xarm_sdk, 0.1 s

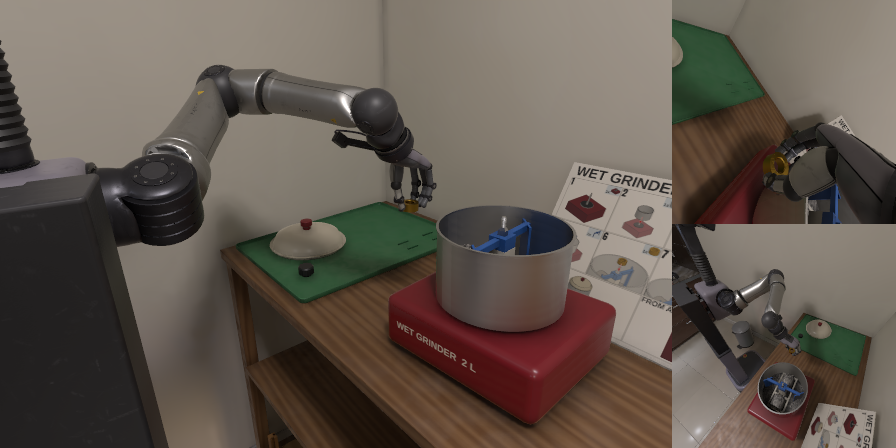R 143 -566 248, 0 0 -100, 41 -91 0, 25, tips 13 21 104, 18 59 105, 3 59 105, -11 53 102. Base. Camera -568 -209 532, 89 -27 -38, -31 -95 -6
arm.set_servo_cartesian([143.4, -566.0, 247.6, 180.0, -0.3, 24.4])
arm.set_gripper_position(265)
arm.move_thumb(12.6, 21.2, 104.1)
arm.move_index(17.9, 58.6, 105.2)
arm.move_middle(2.8, 59.4, 105.2)
arm.move_ring(-10.7, 53.4, 102.5)
base.move(0.0, 0.0, 0.0)

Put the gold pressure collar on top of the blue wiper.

arm.set_servo_cartesian([96.0, -596.4, 279.7, 179.7, 0.1, 21.4])
arm.set_gripper_position(106)
arm.move_thumb(12.6, 31.2, 102.1)
arm.move_index(16.9, 51.6, 104.2)
arm.move_middle(3.8, 54.4, 104.2)
arm.move_ring(-10.7, 53.3, 102.5)
base.move(0.2, -0.2, 0.0)
